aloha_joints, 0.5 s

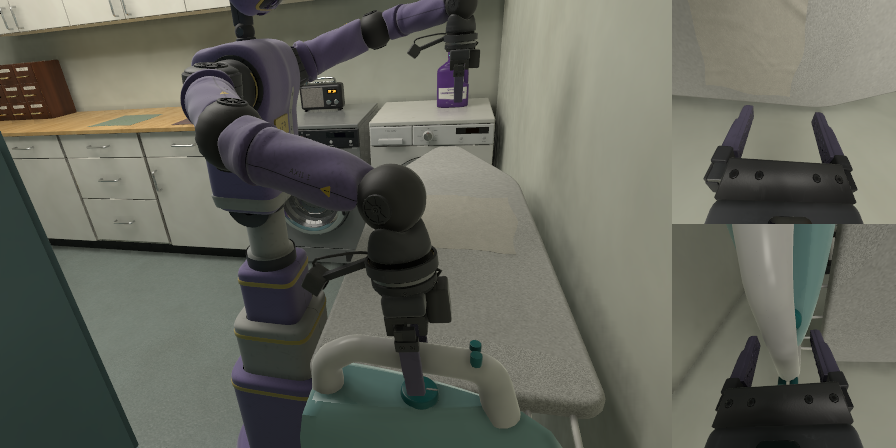R joints 86 62 -96 46 92 -69 -17, 398 -466 983, 14 -10 -99, -3 99 -11, 58. L joints 113 38 -100 70 104 -98 32, 430 193 1145, 0 0 -100, 0 100 0, 68. Torso joints 440. Camera 430 -800 1307, -27 86 -43, 96 26 -9
[1.976, 0.662, -1.742, 1.229, 1.816, -1.709, 0.561, 1.00, 1.496, 1.080, -1.678, 0.806, 1.614, -1.208, -0.298, 0.86, 0.440]

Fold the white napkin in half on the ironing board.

[1.977, 0.662, -1.742, 1.231, 1.816, -1.709, 0.562, 1.00, 1.499, 1.090, -1.680, 0.838, 1.605, -1.209, -0.273, 0.86, 0.440]
